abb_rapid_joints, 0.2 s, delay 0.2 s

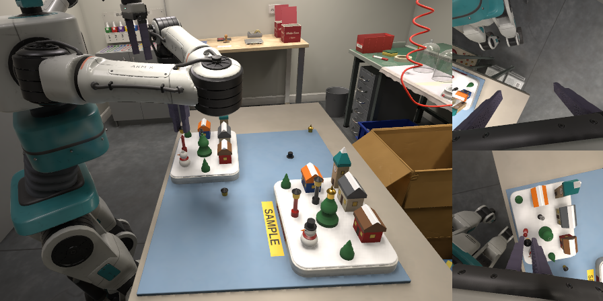R joints 82 44 -75 130 -88 102 49, 326 -154 120, 0 -1 -100, 60 -80 0, 17. L joints 131 53 -105 114 -61 98 -121, 373 235 264, 0 0 -100, 0 100 0, 128. Torso joints 372. Base. Camera 42 -856 473, 45 74 -51, 83 -55 -6
T_ROB_R: MoveAbsJ [82.2,44.2,-74.6,130.4,-87.6,101.7,48.5], vmax, fine, tool0;
T_ROB_R: g_MoveTo 17.4;
T_ROB_L: MoveAbsJ [131.0,53.5,-105.0,113.5,-60.9,97.6,-121.2], vmax, fine, tool0;
T_ROB_L: g_MoveTo 128.0;
Set_torso [371.9];
Set_base [0.0,0.0,0.0];

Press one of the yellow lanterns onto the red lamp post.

T_ROB_R: MoveAbsJ [83.2,42.8,-76.8,129.6,-88.3,99.9,49.3], vmax, fine, tool0;
T_ROB_R: g_MoveTo 0.3;
T_ROB_L: MoveAbsJ [130.9,53.5,-105.1,113.6,-60.9,97.5,-121.2], vmax, fine, tool0;
Set_base [-0.1,0.0,0.0];
